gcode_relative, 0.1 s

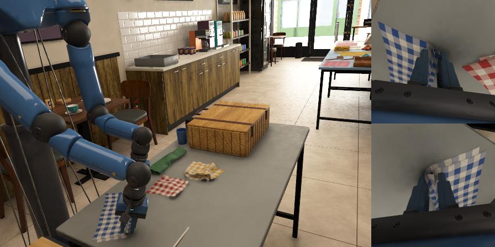R 542 -122 823, -33 -4 -94, -78 -55 30, 20. L 406 68 823, -15 -30 -94, 77 57 -30, 20. Base. Camera 1125 -663 1451, -49 80 -34, 87 49 -7

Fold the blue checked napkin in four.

T1 G91 G1 X6.1 Y4.2 Z0.5 A1.0 B-1.8 C0.0 S19.5
T2 G91 G1 X6.9 Y3.6 Z0.7 A1.0 B-1.5 C-0.8 S19.5
